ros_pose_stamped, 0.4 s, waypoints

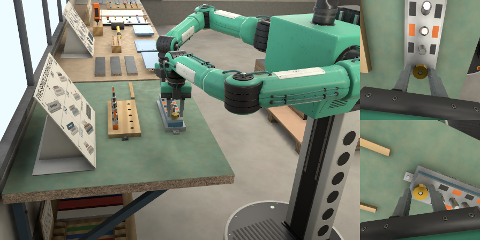R 442 -425 69, -1 0 -100, -30 95 0, 36. L 495 -213 70, 0 0 -100, -94 33 0, 36. Base. Camera 1015 911 675, -39 -80 -46, -91 42 4
right_pose: {position: {x: 0.4425, y: -0.4245, z: 0.0691}, orientation: {x: 0.154, y: -0.988, z: 0.001, w: 0.004}}
right_gripper: {position: 0.0363}
left_pose: {position: {x: 0.4954, y: -0.2133, z: 0.0698}, orientation: {x: -0.577, y: 0.817, z: -0.002, w: 0.001}}
left_gripper: {position: 0.0363}
base: {forward: 0.0000, left: 0.0000, turn_left: 0.000}

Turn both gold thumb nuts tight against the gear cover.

right_pose: {position: {x: 0.4427, y: -0.4240, z: 0.0692}, orientation: {x: 0.560, y: -0.828, z: -0.002, w: 0.004}}
left_pose: {position: {x: 0.4954, y: -0.2135, z: 0.0697}, orientation: {x: -0.869, y: 0.495, z: 0.000, w: 0.002}}
